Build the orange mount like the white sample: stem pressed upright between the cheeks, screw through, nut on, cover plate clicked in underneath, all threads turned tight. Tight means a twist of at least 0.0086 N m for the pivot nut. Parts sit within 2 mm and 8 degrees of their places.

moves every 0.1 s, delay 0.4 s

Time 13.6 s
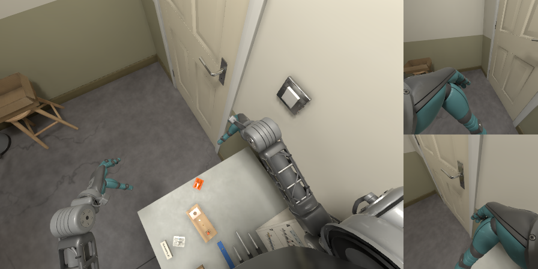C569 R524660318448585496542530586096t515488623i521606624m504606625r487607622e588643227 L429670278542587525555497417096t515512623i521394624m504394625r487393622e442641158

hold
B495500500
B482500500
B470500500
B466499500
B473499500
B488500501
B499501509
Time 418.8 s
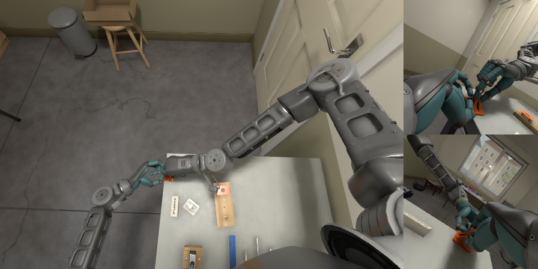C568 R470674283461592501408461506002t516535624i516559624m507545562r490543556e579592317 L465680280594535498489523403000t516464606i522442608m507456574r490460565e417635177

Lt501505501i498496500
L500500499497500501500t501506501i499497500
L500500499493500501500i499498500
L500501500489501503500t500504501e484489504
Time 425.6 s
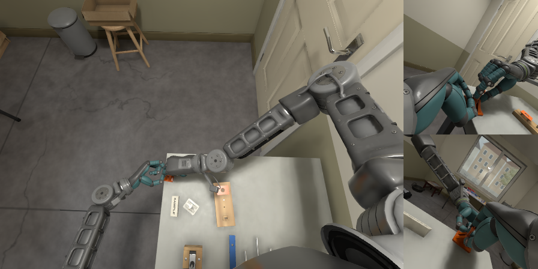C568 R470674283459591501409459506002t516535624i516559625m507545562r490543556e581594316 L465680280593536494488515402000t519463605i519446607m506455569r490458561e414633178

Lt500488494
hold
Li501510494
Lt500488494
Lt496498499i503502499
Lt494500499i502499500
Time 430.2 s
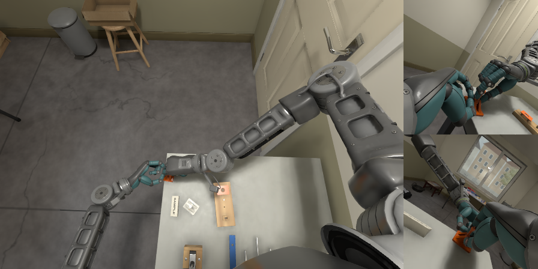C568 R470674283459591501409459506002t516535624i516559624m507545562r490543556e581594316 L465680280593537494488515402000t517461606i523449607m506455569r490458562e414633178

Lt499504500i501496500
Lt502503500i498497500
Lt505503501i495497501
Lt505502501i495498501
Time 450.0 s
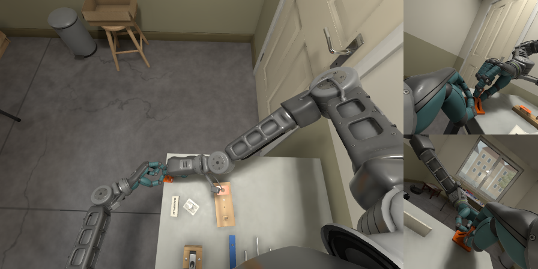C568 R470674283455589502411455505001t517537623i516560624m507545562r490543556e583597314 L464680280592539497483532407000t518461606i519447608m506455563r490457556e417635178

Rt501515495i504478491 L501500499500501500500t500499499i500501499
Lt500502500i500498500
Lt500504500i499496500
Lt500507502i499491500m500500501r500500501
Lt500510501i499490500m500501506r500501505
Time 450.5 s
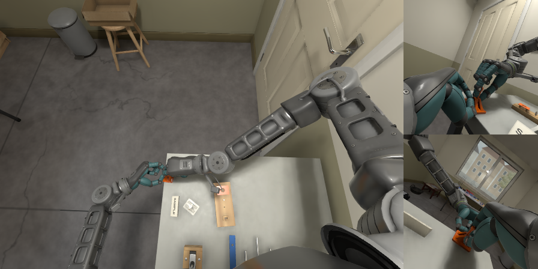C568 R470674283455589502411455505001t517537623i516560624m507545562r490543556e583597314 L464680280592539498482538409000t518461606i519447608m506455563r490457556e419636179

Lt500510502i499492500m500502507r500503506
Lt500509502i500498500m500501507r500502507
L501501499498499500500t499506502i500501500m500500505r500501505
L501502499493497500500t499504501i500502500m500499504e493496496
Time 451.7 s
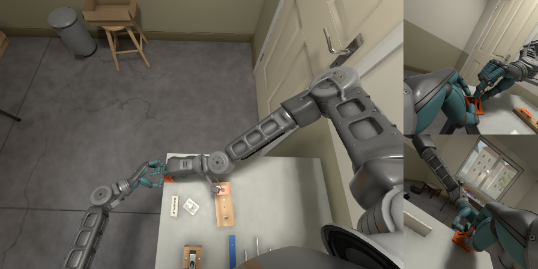C568 R470674283455589502411455505001t516536623i516559625m507545562r490543556e583596315 L464680279592539494489512401011t517473606i518437608m506457574r490460566e412632177

L499500500485495503500
L500500499485495503500
L500500499487495502500e484485506
L500501499492497501500
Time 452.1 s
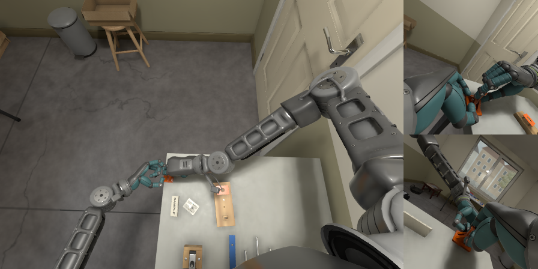C568 R470674283455589502411455505001t517536623i516559625m507545562r490543556e583596315 L464680279592539492495492400009t517471606i518437608m506457574r490460566e408629176

hold
L501501499
hold
L501501499501500500500t500498500i500501500
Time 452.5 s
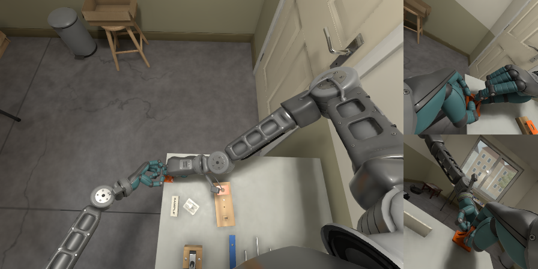C568 R470674283455589502411455505001t516536623i516559625m507545562r490543556e583597315 L464680279591541491503473404006t517468606i518438608m506457574r490460566e401622178

L500501498506501499500t500499499i500502499m500500499
L500501497511501498500t501496498i501505498m500500497r500500497
L500500498514502499500t501494497i501508497m500500497
L500499500515504500500m500500497r500500497
L500499501515505501500t499503502i499498502m500500499r500500499
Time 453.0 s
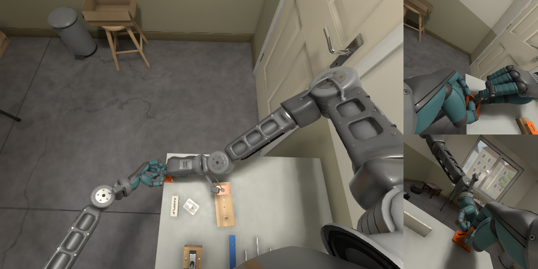C568 R470674283455589502411455505001t517536623i516559625m507545562r490543556e583596315 L464680279591541492503473404006t517468606i518438608m506457574r490460566e400622179

L500500500514505501500t499504503m500500502r500500503
L501499500515503502500t499503502
L500499500516501503500t500500501m500500502
L501499499516499503500m500500502
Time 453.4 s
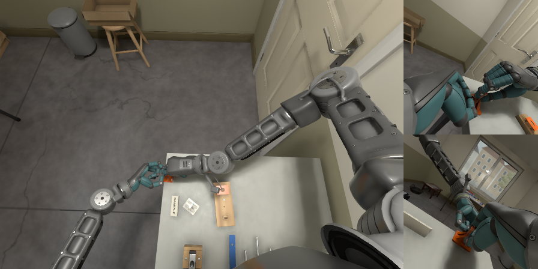C568 R470674283455589502411455505001t517536624i516559625m507545562r490543556e583596315 L464680279591541496499491400000t518462603i519445605m506457571r490460563e405626175

L501500499513499502500
L501500499507500500500
hold
hold
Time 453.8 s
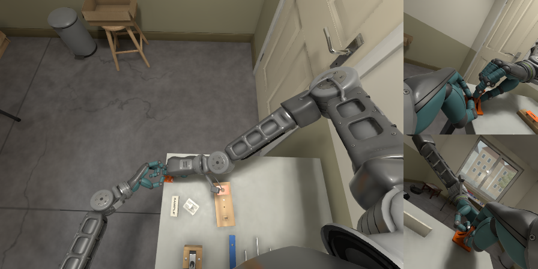C568 R470674283455589502411455505001t517536624i516559625m507545562r490543556e583596315 L464680279589545502494516401002t517465606i518441608m506457573r490460566e413632172

Rt501516494i504478490 L500501500
hold
hold
L501500500499501502500t499496500i500505500
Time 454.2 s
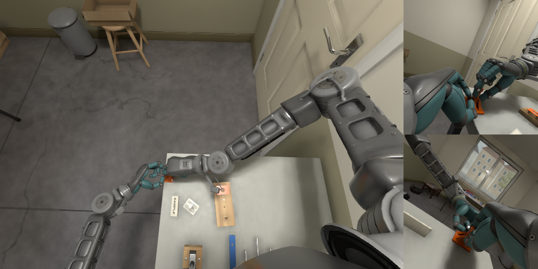C568 R470674283455589502411455505001t516536623i516559624m507545562r490543556e583596315 L464680279589545507495525403001t518465606i518441608m506457574r490460566e415633171

L501500500498502503500
L501500500499502502500i500500499
Lt500501500i500499499
Lt501500498i501504498m500499500
Lt501499499i501506499m500500498r500500498
Lm500500497r500500497
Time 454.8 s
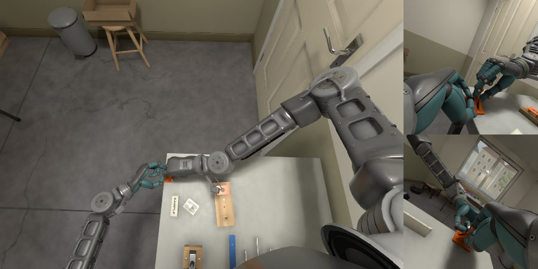C568 R470674283455589502411455505001t516536623i516559624m507545562r490543556e583596315 L464680279588547505493523403000t517462606i518443608m506457574r490460566e414632172

Lt500498499i500504499m500500497r500500497
Lt500497498m500500497r500500497
Lt500496498i501505498m500500497
Li501504498
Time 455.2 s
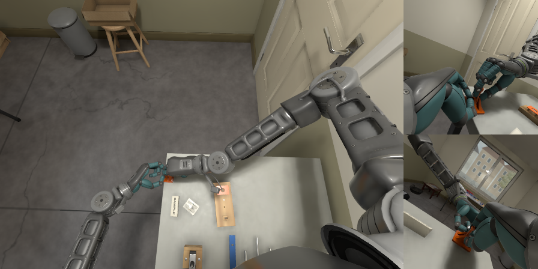C568 R470674283455589502411455505001t516536623i516559624m507545562r490543556e583597315 L464680279588547504492523403000t518462605i519445607m507456573r490460565e413632172

L501501499500501500500t500499500i500501499m500500501r500500501
L501501499499502500500t500502500i500499500m500500502
L501500500499502501500
L501500500499502501500
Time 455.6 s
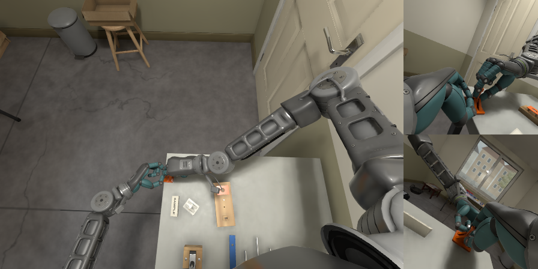C568 R470674283455589502411455505001t516536623i516559624m507545562r490543556e583597314 L464680279588547504492523403000t518461605i519446607m507457569r490460561e413632172

Lt500499500
L502500499
hold
hold
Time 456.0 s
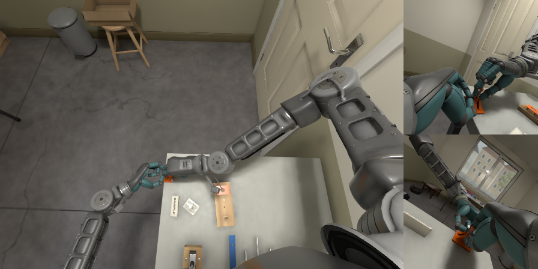C568 R470674283455589502411455505001t516536623i516559624m507545562r490543556e583597314 L464680279588548502490522403000t518462605i519446607m507457570r490460562e413632173

hold
L502501500499502495500i499500501
L501501500499503491500
L501501500499504489500
L502501500499504489500
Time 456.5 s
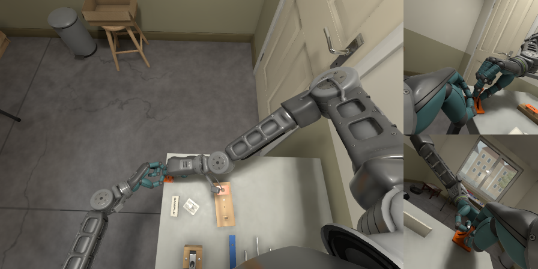C568 R470674283455589502411455505001t516536623i516559624m507545562r490543556e583597314 L464680279588548501489522403000t518461605i519445607m507457570r490460562e413632173

L502501500499504489500
L502501500499504489500
L502501500499503492500
hold
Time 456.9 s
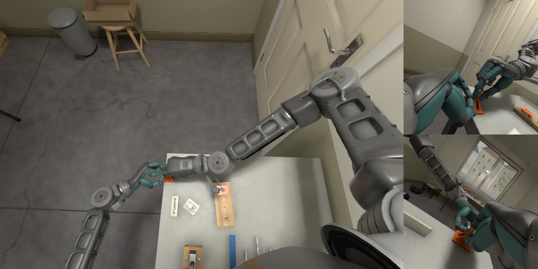C568 R470674283455589502411455505001t516536623i516559624m507545562r490543556e583597314 L465680279592538497488522403000t518461605i519445607m507457570r490460562e415634176

L502500499500501499500i499499501
hold
hold
L502500500500499500500t500497502m499500504r500500504
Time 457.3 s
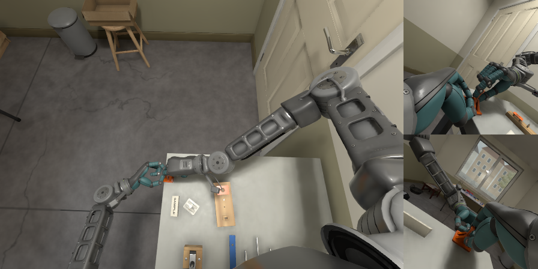C568 R470674283455589502411455505001t516536623i516559624m507545562r490543556e583597314 L465680279597524491486522404000t518461605i519446607m507457570r490460562e419636181

Li500499501
Lt500497501m500500503
Lt500501500i500502499
Lt500497498i501506497m500500498r500500498
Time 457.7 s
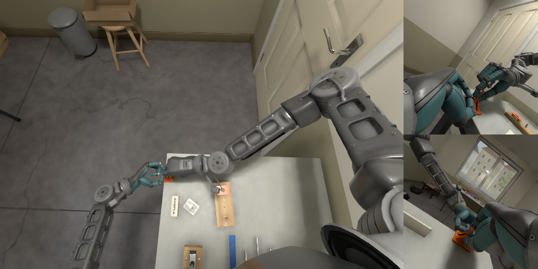C568 R470674283455589502411455505001t516536623i516559624m507545562r490543556e583597314 L465680279597524491485522404000t518461605i519445607m507457570r490460562e419636182

L502500500501500499500t501492495i502509494m500500497r500500497
L502500500503500499500t501490494i502510494m500500497r500500497e500500502
L502499500506501500500m500500497r500500497
L502499500507501500500t501491495m500500497r500500497
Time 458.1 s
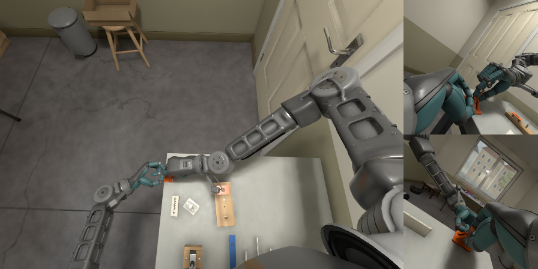C568 R470674283455589502411455505001t516536623i516559624m507545562r490543556e583596315 L465680279597524491486522403000t518459606i519444608m506457574r490460566e419636181

L502499500507501500500m500500497r500500497
L502499500507501500500m500500497r500500497
L502499500507502500500
Lm500500497r500499497
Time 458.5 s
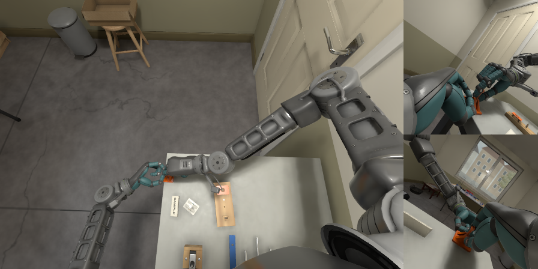C568 R470674283455589502411455505001t516536623i516559624m507545562r490543556e583596315 L465680279597523492486526405000t518459605i519445608m506457570r490460563e419636182

hold
hold
Lt500495497i501505497
L501499500t500501500i500501500m500500501r500501501
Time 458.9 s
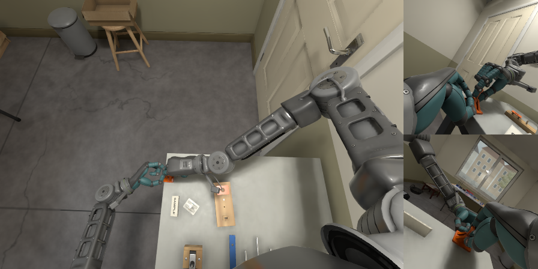C568 R470674283455589502411455505001t516536623i516559624m507545562r490543556e583596315 L465680279597524492484536408000t518460606i519445608m506457566r490460559e421637184

Lt500502500i500498500
Lt500504500i499495500
Lt500508502i499491500m500500502r500500503
Lt500510502i499492500m500500505r500500505
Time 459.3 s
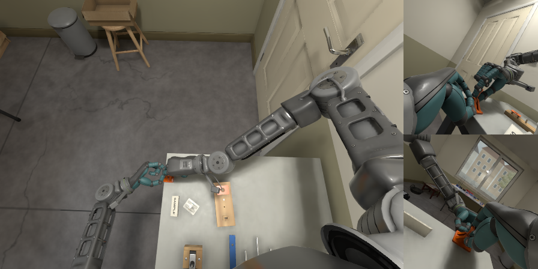C568 R470674283455589502411455505001t516536623i516559624m507545562r490543556e583596315 L465679279597524492483536408000t518460606i519445608m506457565r490459557e421637184

Lt499509502i499494500m500500506r500500505
Lt499507500i500499500m500500506r500500505
L501502499499499501500t499505500i500501500
L500502499496498501500i500502500r500500502
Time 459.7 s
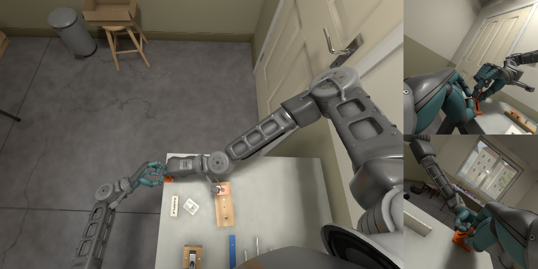C568 R470674283455589502411455505001t516536623i516559624m507545562r490543556e583597315 L465679279597524492483536408002t518465606i518439608m506457567r490460559e421637184

L500501498493496502500r500500501
L500501499490495504500t498501501
L500501499489494506500t499500501
L500500499488492507500
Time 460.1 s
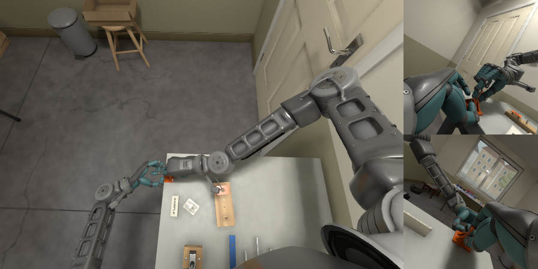C568 R470674283455589502411455505001t516536623i516559624m507545562r490543556e583596315 L465679279597525492484535408009t518471606i518436608m507457573r490460565e421637184

L500500499491493505500t499499500
L500500499496495503500
L500500500500497502500t500498500
Lt501498500
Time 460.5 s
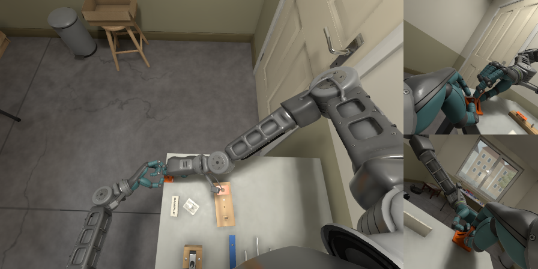C568 R470674283455589502411455505001t516536623i516559624m507545562r490543556e583596315 L464680279595531496489520403010t517471606i518437608m507457574r490460566e417635179

hold
hold
hold
hold
